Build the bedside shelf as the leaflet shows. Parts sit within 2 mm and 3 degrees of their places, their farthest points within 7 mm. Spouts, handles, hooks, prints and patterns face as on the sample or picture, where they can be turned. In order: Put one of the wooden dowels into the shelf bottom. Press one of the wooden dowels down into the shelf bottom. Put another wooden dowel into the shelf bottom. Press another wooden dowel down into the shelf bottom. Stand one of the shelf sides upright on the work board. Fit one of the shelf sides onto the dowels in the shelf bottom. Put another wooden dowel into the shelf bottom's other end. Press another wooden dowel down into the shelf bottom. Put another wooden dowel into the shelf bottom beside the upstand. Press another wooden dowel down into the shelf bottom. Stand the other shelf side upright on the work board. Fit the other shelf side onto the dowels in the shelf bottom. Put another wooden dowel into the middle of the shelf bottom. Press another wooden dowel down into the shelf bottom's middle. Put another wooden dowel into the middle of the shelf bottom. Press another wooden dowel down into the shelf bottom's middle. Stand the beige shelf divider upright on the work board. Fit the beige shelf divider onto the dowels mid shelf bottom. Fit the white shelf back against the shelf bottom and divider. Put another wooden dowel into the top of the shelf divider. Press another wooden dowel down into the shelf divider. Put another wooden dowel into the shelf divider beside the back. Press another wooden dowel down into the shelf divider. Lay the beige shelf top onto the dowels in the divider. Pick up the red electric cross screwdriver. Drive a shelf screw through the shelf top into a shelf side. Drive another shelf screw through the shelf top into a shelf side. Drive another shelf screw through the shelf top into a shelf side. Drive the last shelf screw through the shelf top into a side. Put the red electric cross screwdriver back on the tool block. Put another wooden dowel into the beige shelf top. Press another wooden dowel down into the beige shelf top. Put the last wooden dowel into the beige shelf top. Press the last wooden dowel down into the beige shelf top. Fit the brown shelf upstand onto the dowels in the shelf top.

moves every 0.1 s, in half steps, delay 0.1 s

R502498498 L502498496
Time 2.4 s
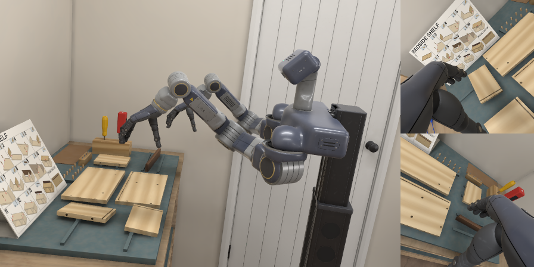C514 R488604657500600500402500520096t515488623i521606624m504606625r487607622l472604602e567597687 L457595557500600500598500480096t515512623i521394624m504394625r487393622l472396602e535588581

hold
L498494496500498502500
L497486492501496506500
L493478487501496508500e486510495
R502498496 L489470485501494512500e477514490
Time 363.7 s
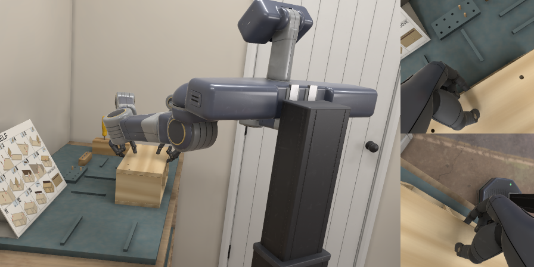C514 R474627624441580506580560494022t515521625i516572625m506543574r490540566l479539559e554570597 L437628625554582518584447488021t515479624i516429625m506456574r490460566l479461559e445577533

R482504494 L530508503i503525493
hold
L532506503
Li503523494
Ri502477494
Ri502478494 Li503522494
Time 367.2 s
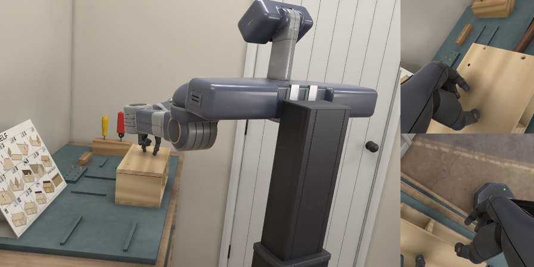C514 R494609622438578506578562495022t515521625i515572625m506544574r490540566l479539559e578565606 L458627634500600500585500447022t515479624i515427625m506456574r490460566l479461559e456572544

hold
hold
L500498496
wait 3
L500502496
L500512496
L500522498
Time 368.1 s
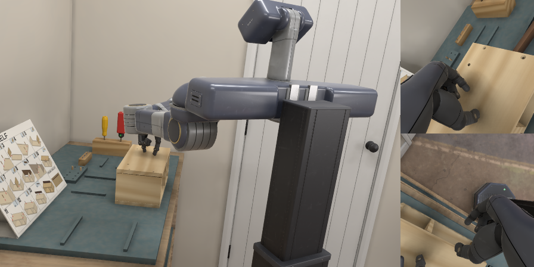C514 R494609622438578506578562495022t515521625i515572625m506544574r490540566l479539559e578565606 L458627634500600500585500447022t515479624i515427625m506456574r490460566l479461559e456572544

L500530498498498502500
L500538498
L500542496498500500500
L500546496
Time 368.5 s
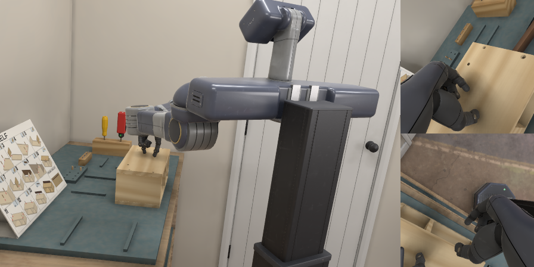C514 R495608621438578506578562495022t515521625i515572625m506544574r490540566l479539559e577565606 L458628634500600501585501448022t514479624i515428625m506456574r490460566l479461559e457574545

L498548496t501499500
Lt501494500i501506500m500500499r500500499l500500499
L500550496t502488498i502512498m500500497r500500497l501500497
L500550496t502480496i503519496
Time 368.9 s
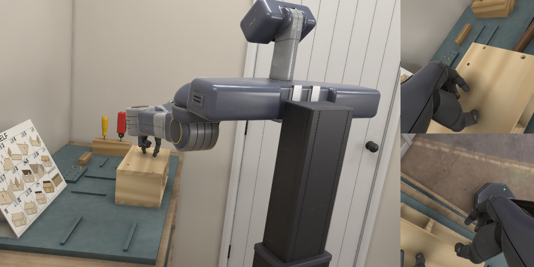C514 R495609621438578506578562495022t515521625i515572625m506544574r490540566l479539559e577565606 L458629634500600502585501447022t514479624i515428625m506456574r490460566l479461559e457574544

Lt503479495i503519495m500500497r500500497
Lt503482497i501511497m500500497r500500497l501500498
Lt503506503i498484504m500500502r500500502l500500502
Lt503512505i498482505m500501503r500499503l500500502
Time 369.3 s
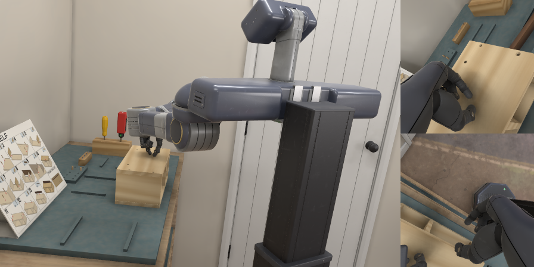C514 R495608621438578506578562495022t515521625i515572625m506544574r490540566l479539559e577565606 L460629634502600501584499447002t513468620i517446621m506456570r490460562l479461556e457575545

Lt503517506i498480505
Lt503517505i498481504m500500502r500500502l500500502
Lt503518504i498481503
Lt503518503i498482502
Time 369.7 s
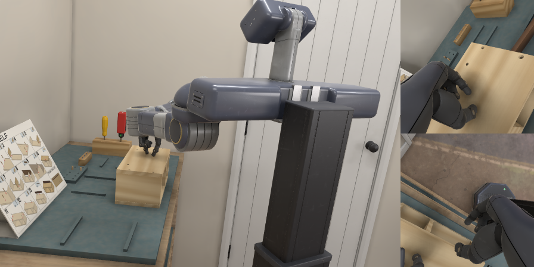C514 R495609621438578506578562495022t515521625i515572625m506544574r490540566l479539559e577565606 L458629635501600502585500447010t515471623i516435624m507457573r490459565l479461558e457574545

Lt503519502i498484501
Lt503519502i498486501
Lt502520502
R502502502502496498500 L501548494t502521502
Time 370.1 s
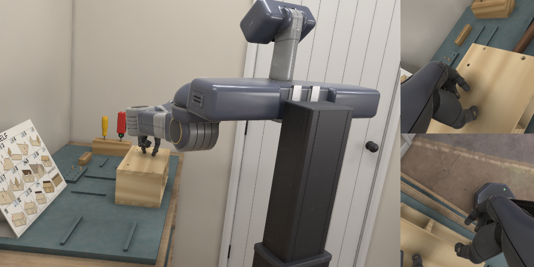C514 R495609621438578506578562495022t515521625i515572625m506544574r490540566l479539559e577565606 L457628635500600502585501447017t515474624i515427625m507457574r490460566l479461559e457574544

R510502503506490497500 L503544492t502521502
R518502504509484495500 L505538492t502521501
R526502505513478495500 L505530492t502522501i499494500
R534500503517472494500 L507520493i499495500
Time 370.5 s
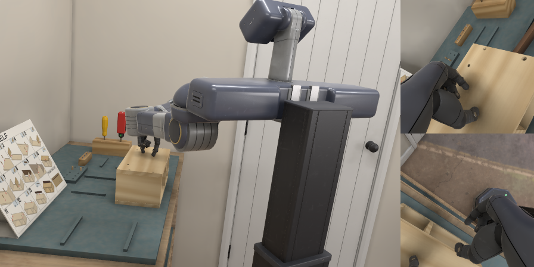C514 R497609621439579505580561503022t515521625i515572625m506544574r490540566l479539559e579564606 L457628635500600502585501447021t516476624i515423626m507457574r490460566l479461559e457574544

R538500500519468492500e538484504 L505506490i499497501
R538500498519468490500 L505492488t500515500
R541500496519470490500 L501476486500502502500t498499500i500504500
R539500496519470492500 L498466482502504502500t498486499i501507499
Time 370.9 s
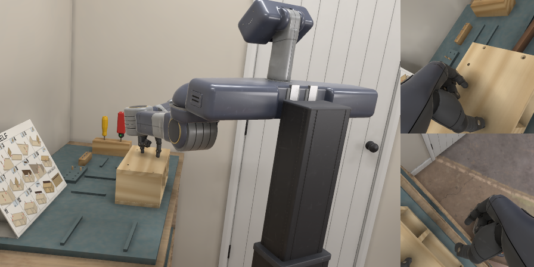C514 R505610622443582503579554529022t515521625i515572625m506544574r490540566l479539559e587562607 L457628634500600500585500447043t517496625i514419627m507457574r490460566l479461559e456574544

R539500496519468492500 L493468473504506502500t498484499i501507499
R539500496519468492500 L491474465504508502500t499488499i501505499
R538502498519468492500e541486496 L488482459504510504500e456494461
R536502498519468492500e541484494 L487488452506514505500e450500453
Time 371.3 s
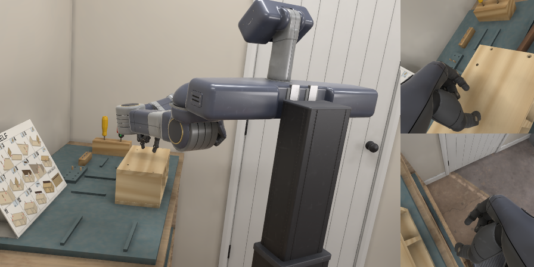C514 R514610622448585502572543554022t515521625i515572625m506544574r490540566l479539559e597560607 L456621629498600502582502444025t515481624i515426625m507457574r490460566l479461559e449572539

R536502498519470492500e541488492 L486492444506516505500t500499500i500501500e449504447
R538502498519470490500 L486494438508516505500e448508436
R538500498519468490500 L484496436508516505500e452506435
R538500498519468492500 L484498438506516505500
